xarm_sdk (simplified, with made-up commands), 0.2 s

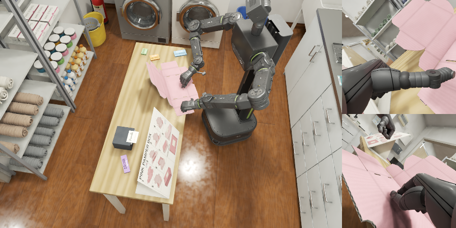R 498 6 7, 43 26 -86, 74 44 51, 0, tips 29 47 98, 16 52 107, 4 34 54, -8 31 49, -18 32 46. L 577 240 83, 32 -11 -94, -88 32 -34, 27, tips 87 5 66, 18 -35 54, 5 -34 53, -8 -32 50, -18 -32 46. Base. Camera 888 1046 1448, -14 -50 -86, -96 27 1
right.set_servo_cartesian([498.4, 6.1, 7.2, 149.6, -0.1, 120.7])
right.set_gripper_position(0)
right.move_thumb(28.6, 46.9, 97.6)
right.move_index(16.2, 51.8, 107.4)
right.move_middle(4.4, 33.5, 53.9)
right.move_ring(-7.9, 31.4, 49.4)
right.move_little(-18.0, 31.8, 46.0)
left.set_servo_cartesian([576.6, 240.4, 83.4, -160.0, 0.0, -109.7])
left.set_gripper_position(285)
left.move_thumb(87.3, 5.4, 65.9)
left.move_index(17.6, -35.0, 53.6)
left.move_middle(5.0, -33.5, 53.5)
left.move_ring(-8.2, -31.9, 49.5)
left.move_little(-17.6, -31.7, 46.0)
base.move(0.0, 0.0, 0.0)

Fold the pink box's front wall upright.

right.set_servo_cartesian([500.4, 6.0, 1.2, 150.3, 0.1, 120.6])
right.move_thumb(28.9, 46.7, 97.6)
right.move_index(16.2, 52.0, 107.5)
right.move_middle(4.4, 32.9, 54.4)
right.move_ring(-8.0, 31.4, 49.6)
right.move_little(-17.5, 31.2, 46.5)
left.set_servo_cartesian([577.5, 240.7, 82.6, -160.0, 0.0, -109.7])
left.set_gripper_position(373)
left.move_thumb(58.3, 4.4, 91.9)
left.move_index(15.6, -58.0, 91.6)
left.move_middle(5.0, -36.5, 62.5)
left.move_ring(-8.2, -32.9, 53.5)
left.move_little(-17.6, -32.7, 50.0)
